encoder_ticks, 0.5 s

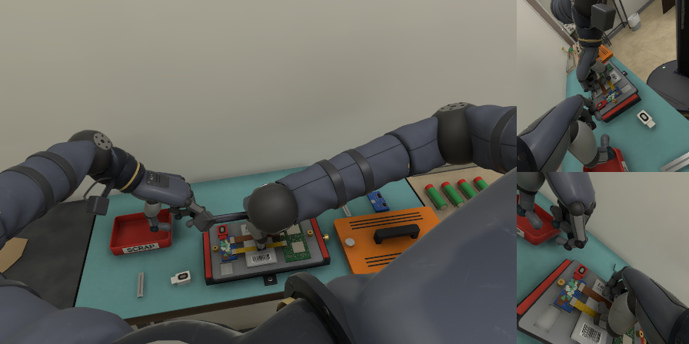R joints 63 7 -95 96 24 -94 104, 484 53 24, 4 0 -100, 98 -21 3, 4, tips 17 33 106, 18 60 108, 6 43 74, -10 40 66, -21 39 60. L joints 75 43 -93 75 122 -65 -83, 540 191 58, 0 0 -100, 21 98 0, 16, tips 17 -25 107, 17 -68 108, 6 -44 74, -10 -40 66, -22 -39 60. Torso joints 754. Base. Camera 19 194 608, 72 -24 -65, -36 -93 -6
2766,2132,962,3144,2327,977,3237,4,17,33,106,18,60,108,6,43,74,-10,40,66,-21,39,60,2906,2538,985,2898,3431,1308,1101,16,17,-25,107,17,-68,108,6,-44,74,-10,-40,66,-22,-39,60,754,0,0,2048

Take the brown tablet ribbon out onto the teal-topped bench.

2764,2132,959,3143,2324,978,3238,0,17,36,104,19,54,106,6,43,72,-10,41,64,-21,39,59,2906,2538,985,2899,3431,1308,1102,15,17,-25,107,17,-68,108,6,-44,74,-10,-40,66,-21,-39,60,754,0,0,2048
